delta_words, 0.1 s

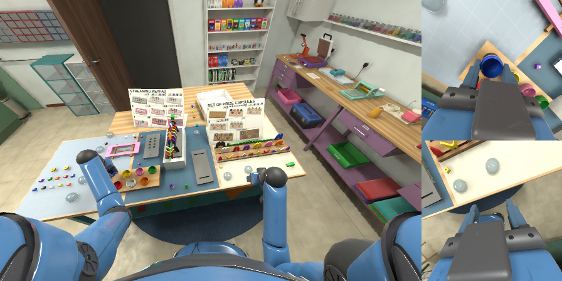R 227 663 323, 0 91 41, 100 0 1, 63. L -581 736 396, -16 97 19, 76 0 65, 49. Base. Head 0 49. Camera 1630, 0 75 66, 100 0 0

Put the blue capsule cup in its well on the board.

R right 0 L down 19 tipaway 0 close 2 B500500500 E499500
